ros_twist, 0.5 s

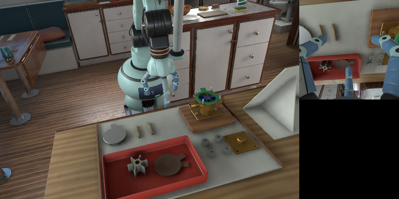R 438 -38 163, 0 1 -100, 57 82 1, 101, tips 0 -59 147, 51 29 146, -50 29 147. Base. Camera 1073 -208 593, -81 15 -56, 24 97 -8

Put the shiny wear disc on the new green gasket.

twist: {linear: {x: -0.007, y: -0.242, z: -0.018}, angular: {x: 0.00, y: -0.01, z: -0.08}}
gripper: {position: 0.101}
thumb: {thumb_x: 0.000, thumb_y: 0.000, thumb_z: 0.000}
index: {index_x: 0.000, index_y: 0.000, index_z: 0.000}
middle: {middle_x: 0.000, middle_y: 0.000, middle_z: 0.000}
cmd_vel: {linear: {x: 0.000, y: 0.000}, angular: {z: 0.000}}
